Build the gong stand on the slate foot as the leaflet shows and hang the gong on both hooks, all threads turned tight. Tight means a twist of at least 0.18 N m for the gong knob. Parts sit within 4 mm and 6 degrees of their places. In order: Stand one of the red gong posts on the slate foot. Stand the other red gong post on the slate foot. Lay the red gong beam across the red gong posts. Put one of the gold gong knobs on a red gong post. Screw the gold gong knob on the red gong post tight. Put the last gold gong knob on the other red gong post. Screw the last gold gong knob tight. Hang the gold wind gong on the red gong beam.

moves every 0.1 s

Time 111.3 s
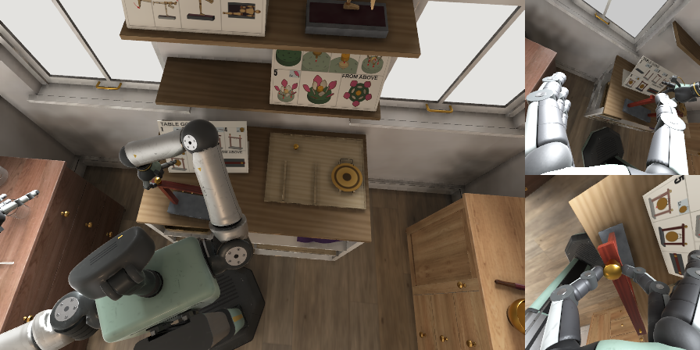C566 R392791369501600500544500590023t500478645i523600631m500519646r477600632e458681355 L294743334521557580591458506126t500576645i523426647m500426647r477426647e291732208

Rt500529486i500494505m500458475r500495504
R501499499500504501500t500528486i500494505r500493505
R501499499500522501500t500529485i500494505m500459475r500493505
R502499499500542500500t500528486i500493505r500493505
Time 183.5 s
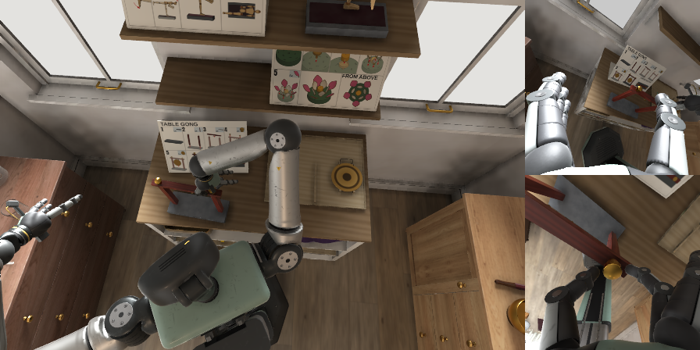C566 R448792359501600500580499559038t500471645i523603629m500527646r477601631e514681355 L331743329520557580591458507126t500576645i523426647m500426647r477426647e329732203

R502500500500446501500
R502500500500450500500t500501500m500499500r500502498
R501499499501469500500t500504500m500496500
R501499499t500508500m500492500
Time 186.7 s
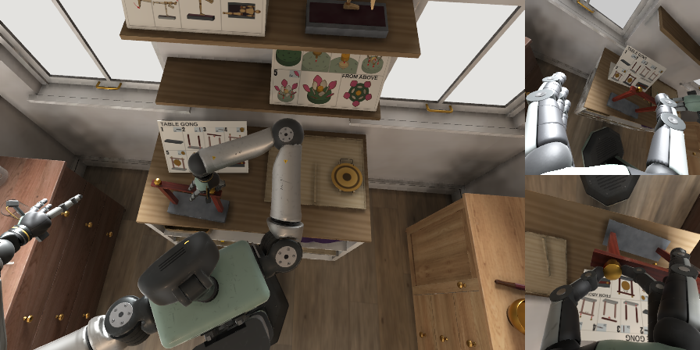C566 R448792359500600500401500489021t500480643i523587641m500519645r477586642e518696366 L331743329520557580591458507126t500576645i523426647m500426647r477426647e329732203

R502499499500553500500
R502499499500553500500e499502502
R502499500500554500500
R502499500500550500500
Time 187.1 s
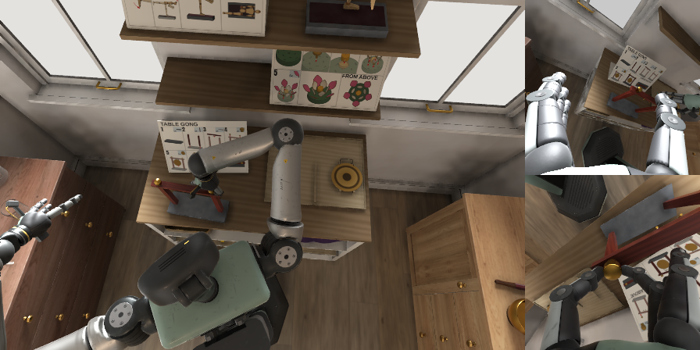C566 R448792359501600500423500563021t500480643i523587641m500519645r477586642e518697366 L331743329520557580591458507126t500576645i523426647m500426647r477426647e329732203

R502498499500531501500
hold
Rt500524489m500463480r500499500
Rt500519493i500499501m500471487r500498501
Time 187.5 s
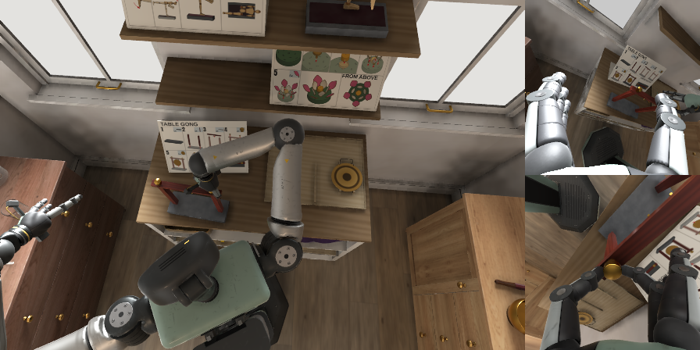C566 R448792359500600500435500576022t500480643i523587641m500519645r477585642e519698367 L331743329520557580591458507126t500576645i523426647m500426647r477426647e329732203

Rt500513496i500498501m500479492r500497502
Rt500511496i500499500m500482493r500496502
Ri500502499m500481493r500498501
Rt500512496r500501499
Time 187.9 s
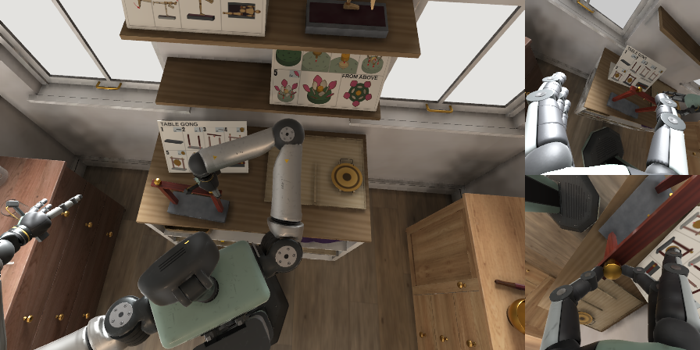C566 R448792359500600500435500576023t500479644i523583643m500519646r477582644e519698367 L331743329520557580591458507126t500576645i523426647m500426647r477426647e329732203

R502498499r500500499
hold
Rr500498501
Rr500496502
Rt500506498m500490497r500498501
Rt500499500i500499500m500499500r500501499
Ri500499500m500501500
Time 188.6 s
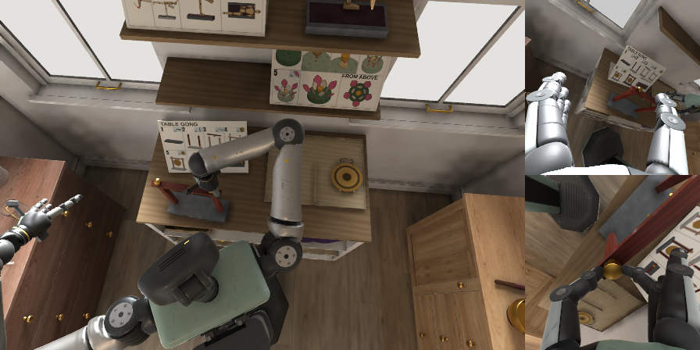C566 R448792359500600500435500576024t500478644i523586642m500520646r477579645e519698367 L331743329520557580591458507126t500576645i523426647m500426647r477426647e329732203

Rr500502499
Rt500499500i500503498
Rm500500499
Rt500497500m500502500
Rt500498500m500502500
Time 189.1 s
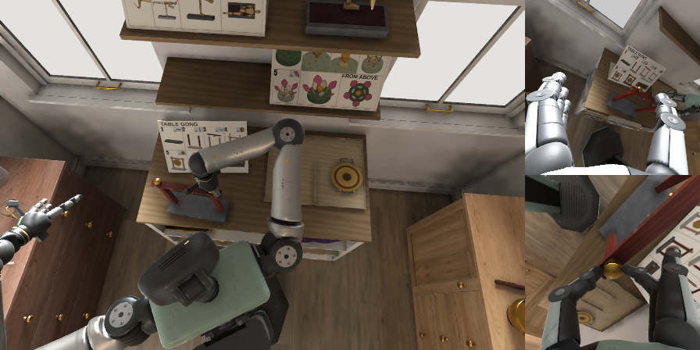C566 R448792359500600500435500576029t500476644i523582644m500523646r477581643e519698367 L331743329520557580591458507126t500576645i523426647m500426647r477426647e329732203

Rt500499500m500501500
hold
R501500499500488500500t500497500i500510494m500503500r500509495e497496498
R501500499500467500500i500509495r500512493
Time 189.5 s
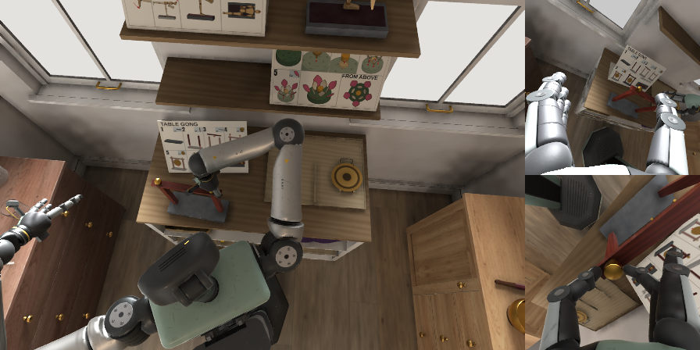C566 R448792359500600500425500567033t500474644i523586642m500525646r477585641e519697366 L331743329520557580591458507126t500576645i523426647m500426647r477426647e329732203

R501499499500452500500i500513491r500513492
R502499500500447500500t500498500i500508494r500512492e498493496
R502499500501446500500i500511492m500501500r500509493
R502499499501447500500i500508493r500506495
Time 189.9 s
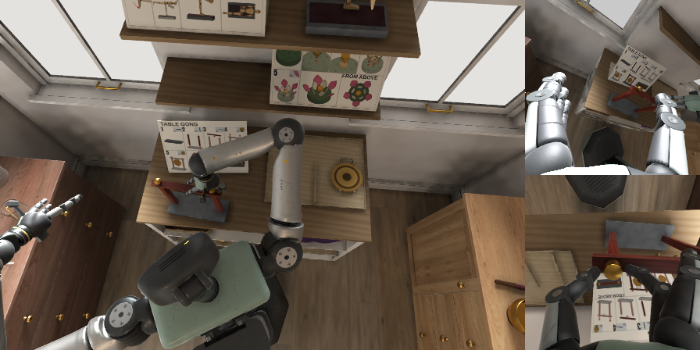C566 R448792359500600500400500493037t500472644i523597634m500526646r477599632e518695365 L331743329520557580591458507126t500576645i523426647m500426647r477426647e329732203

R501499499500447500500r500504497e497493496
R501500499500447500500i500504497
R501500500500446500500r500501499
R502499500500446500500e497492495
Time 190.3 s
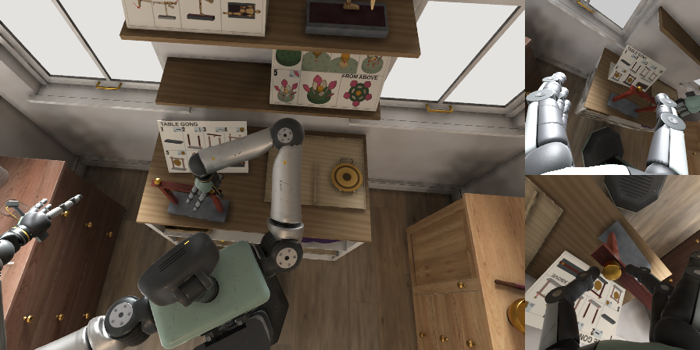C566 R448792359500600500436500424037t500472644i523603629m500527646r477601631e518692363 L331743329520557580591458507126t500576645i523426647m500426647r477426647e329732203

R502499500501447500500r500502498
R502499499501447500500
R501500499500447500500e496493495
R501500499500447500500
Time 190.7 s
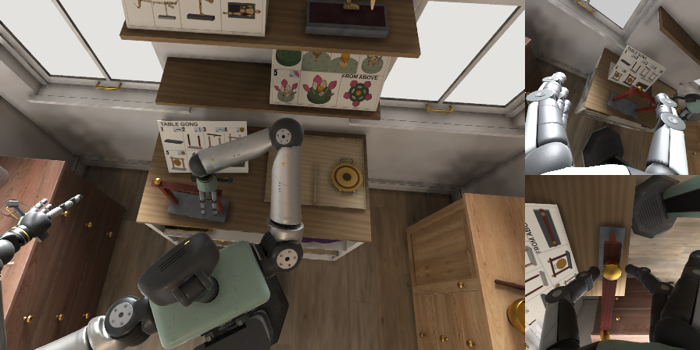C566 R448792359501600500510500401037t500472644i523603629m500527646r477601631e517688361 L331743329520557580591458507126t500576645i523426647m500426647r477426647e329732203

R502499499501447500500
R502499499500447500500e497493495
R502499500500446500500
R501499500500447500500
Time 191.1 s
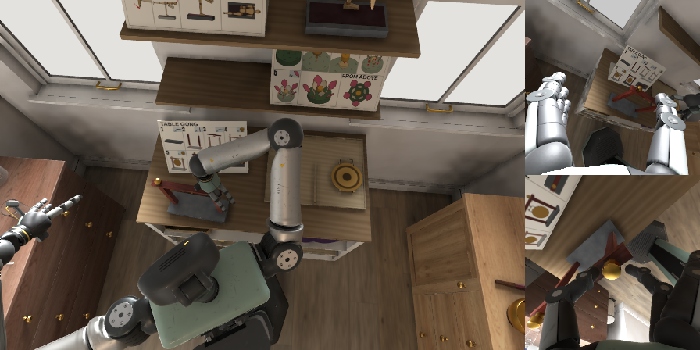C566 R448792359501600500579499438037t500472644i523603629m500527646r477601631e516685359 L331743329520557580591458507126t500576645i523426647m500426647r477426647e329732203

R501500499501446500500e495492494
R501499499500447501500
R502499499500447500500e496492493
R502500500500447500500
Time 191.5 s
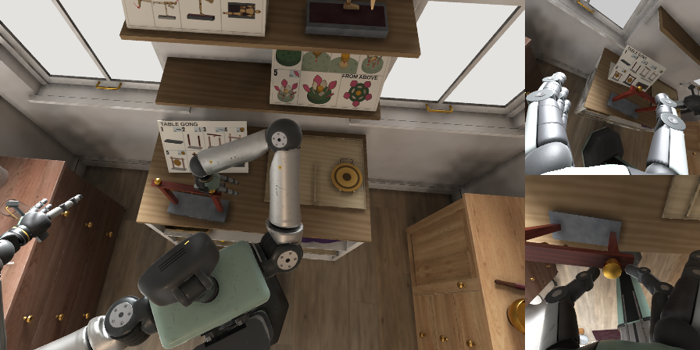C566 R448792359501600500599499514037t500472644i523603629m500527646r477601631e515682356 L331743329520557580591458507126t500576645i523426647m500426647r477426647e329732203

R502499500501447500500e498499499
R501499500500447500500
R502500499500447500500
R502500499500446500500e499500500
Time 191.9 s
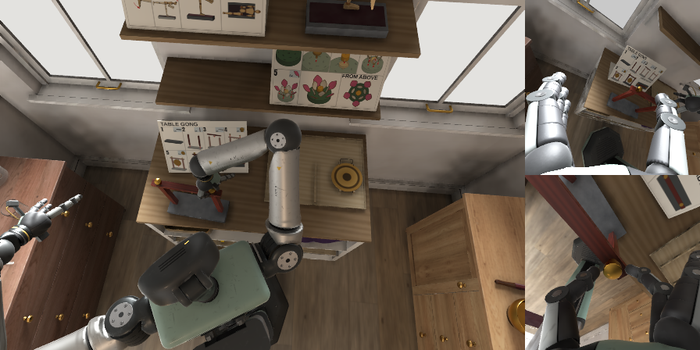C566 R448792359501600500559499581037t500472644i523603629m500527646r477601631e514681355 L331743329520557580591458507126t500576645i523426647m500426647r477426647e329732203

R501499499500459500500t500502500m500497500r500502498e502506506
R501499500500480501500t500506500m500493500
Rt500509500m500490500
Rt500504500m500495500
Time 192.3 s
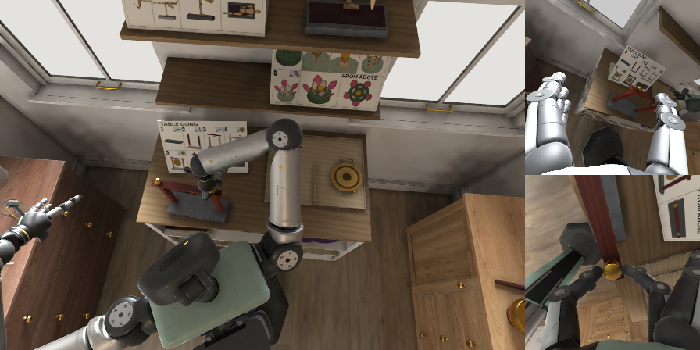C566 R448792359500600500534500594026t500477645i523603629m500520647r477600631e515682356 L331743329520557580591458507126t500576645i523426647m500426647r477426647e329732203

Rt500504500m500495500
Rt500509497i500498501m500484494r500501499
Rt500520492i500496504m500468484r500498501
Rt500528486i500494505m500458474r500495504
R502499499500512500500i500494505m500460475r500494505
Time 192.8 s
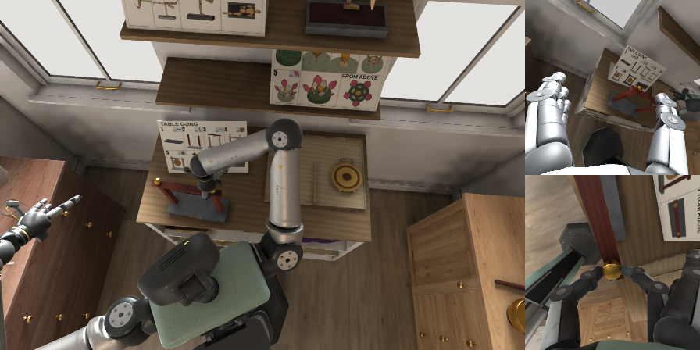C566 R448792359500600500534500594022t500479644i523599632m500518646r477596635e515682356 L331743329520557580591458507126t500576645i523426647m500426647r477426647e329732203

R502499499500534500500t500529486i500494505m500459475r500495503
R501499499500548500500i500494505r500497502
R501499499500553500500i500493505r500498501
R502499500500554500500r500494503e501506505
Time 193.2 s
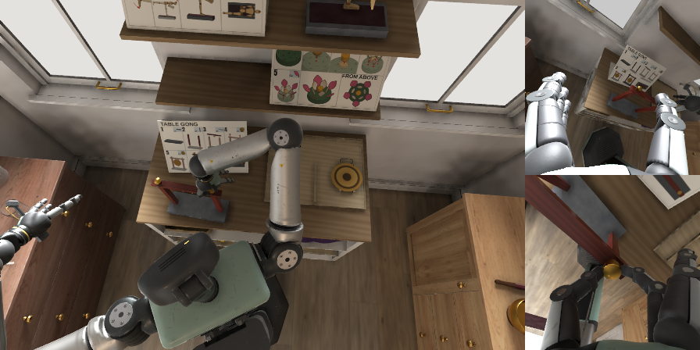C566 R448792359501600500583499556021t500479644i523592638m500518646r477590639e516686359 L331743329520557580591458507126t500576645i523426647m500426647r477426647e329732203

R502499500500554500500
R502499499500554500500i500497502r500494503
R502499499500553501500i500496502r500494503e502507505
R502499499500554501500i500497502r500494503
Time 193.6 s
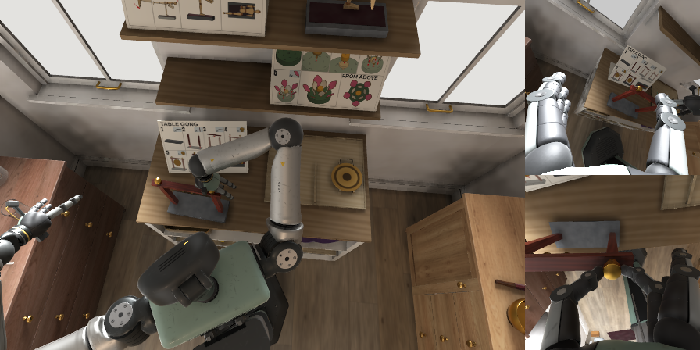C566 R448792359500600500598500479021t500479644i523587641m500518646r477583643e517688361 L331743329520557580591458507126t500576645i523426647m500426647r477426647e329732203

R502499499500553500500
R502499499499554500500i500498501r500497501e500507504
R502498499500553501500i500499500r500498501
R502498499500554501500
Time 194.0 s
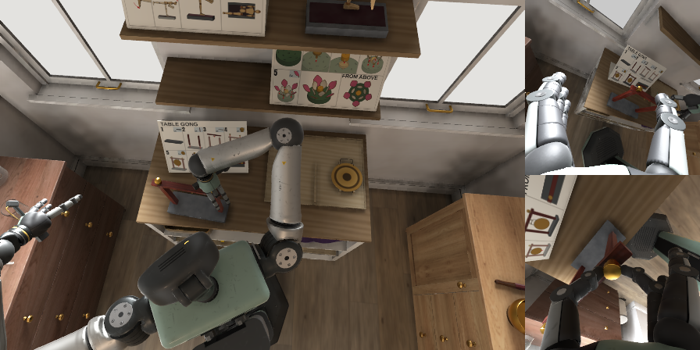C566 R448792359500600500553500415021t500479644i523584643m500518646r477578645e518692363 L331743329520557580591458507126t500576645i523426647m500426647r477426647e329732203

R502499499500553500500i500498501
R502499500500553500500i500496502e499505503
R502499499500554500500
R503498499500553500500
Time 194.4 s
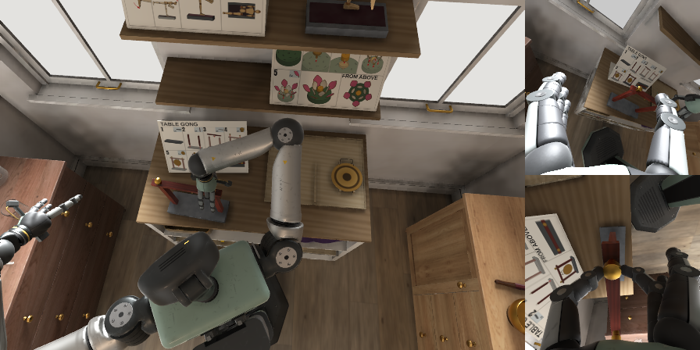C566 R448792359501600500476501403021t500479644i523581644m500518646r477578645e518695365 L331743329520557580591458507126t500576645i523426647m500426647r477426647e329732203

R503499499500554500500e501506504
R503499499500554501500i500498501e500503502
R502498499500553501500e499495498
R502499499500553500500e498495498
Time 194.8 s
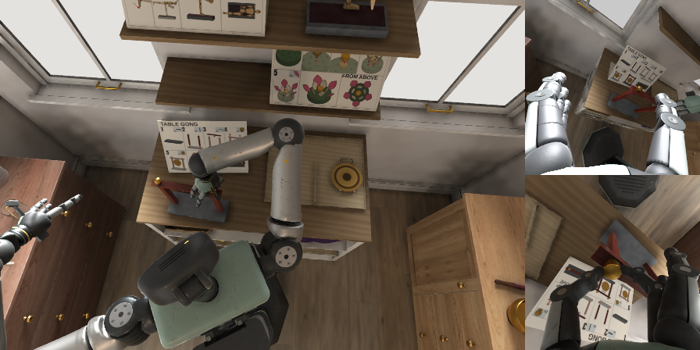C566 R448792359500600500413500450021t500479644i523580645m500518646r477578645e519696365 L331743329520557580591458507126t500576645i523426647m500426647r477426647e329732203

R502499499499554500500
R502498499499554500500e500506503
R502499500500554500500
R502499500500553500500e498495497
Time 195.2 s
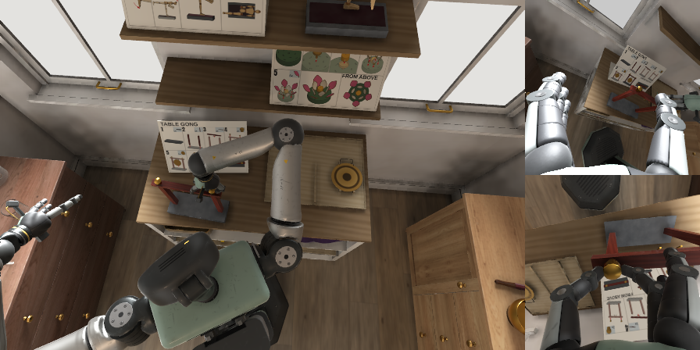C566 R448792359501600500404501528021t500479644i523579645m500518646r477578645e519697366 L331743329520557580591458507126t500576645i523426647m500426647r477426647e329732203

R502498499500554500500
R502498498500542500500e498499500
R502499499500521500500
hold
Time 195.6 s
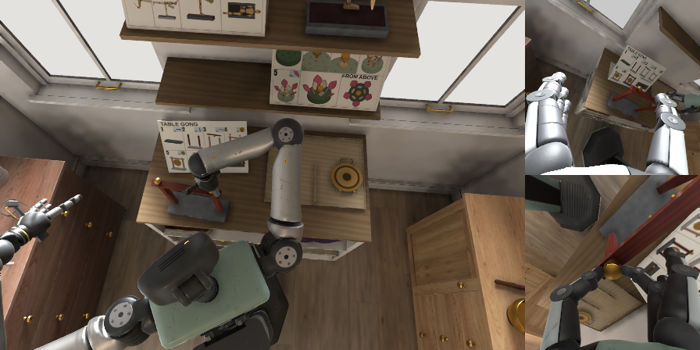C566 R448792359501600500434500575021t500479644i523579645m500518646r477578645e518696366 L331743329520557580591458507126t500576645i523426647m500426647r477426647e329732203

hold
R502498499500501500500
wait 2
Rt500515494m500477490
Rt500501500m500499500
Rt500499500m500501500
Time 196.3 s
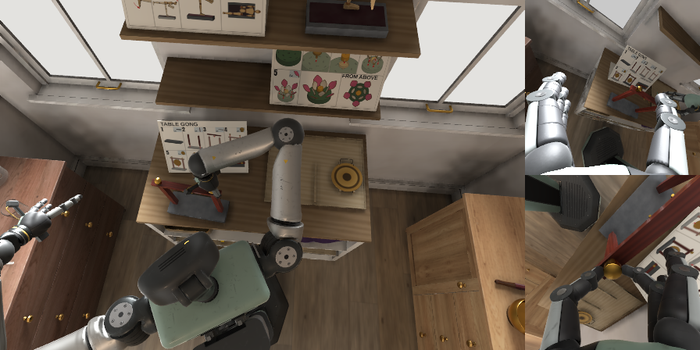C566 R448792359501600500435500576024t500479644i523579645m500520647r477578645e518696366 L331743329520557580591458507126t500576645i523426647m500426647r477426647e329732203

R501499499
Rt500499500
Rt500499500m500499500
Rt500496500m500502500
Rm500502499
hold
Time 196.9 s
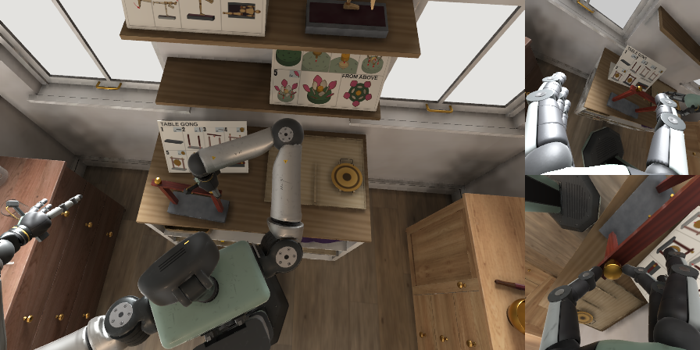C566 R448792359501600500435500576030t500475644i523579645m500523646r477578645e518696366 L331743329520557580591458507126t500576645i523426647m500426647r477426647e329732203

Rt500500499i500503499r500503499
R502499499500488500500t500498500i500513493m500504500r500513493
R502499499500466500500i500513492m500504501r500518489
R501499500500463500500t500497501i500510493r500517489e499495497
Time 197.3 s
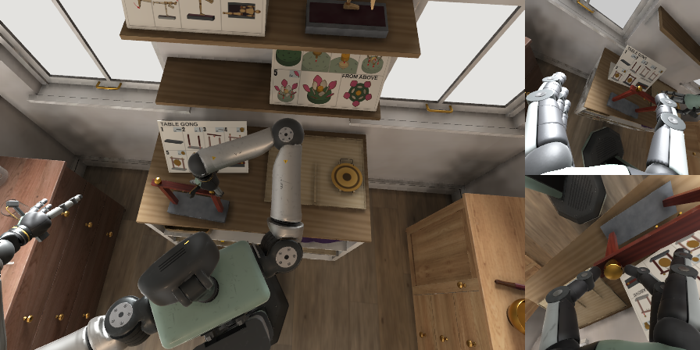C566 R448792359501600500415501553035t500473644i523591639m500526646r477591638e518696365 L331743329520557580591458507126t500576645i523426647m500426647r477426647e329732203

R501500500500479501500i500511492r500513491
Ri500512490r500508494
R502499499
Ri500507494r500502498
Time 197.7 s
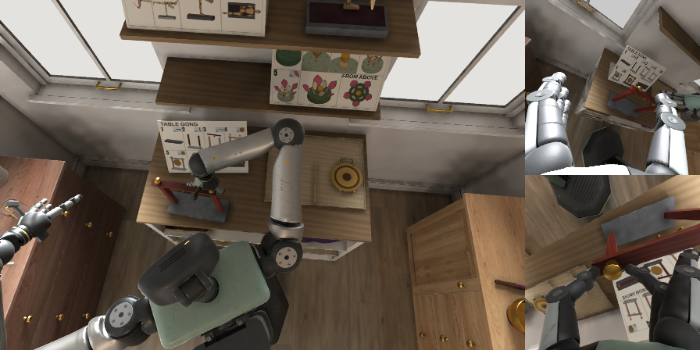C566 R448792359500600500410500543037t500472645i523597634m500527647r477602630e519695365 L331743329520557580591458507126t500576645i523426647m500426647r477426647e329732203

hold
Rr500501499
Ri500504496r500503497
hold
Rr500503497
Ri500503498
Rr500503497
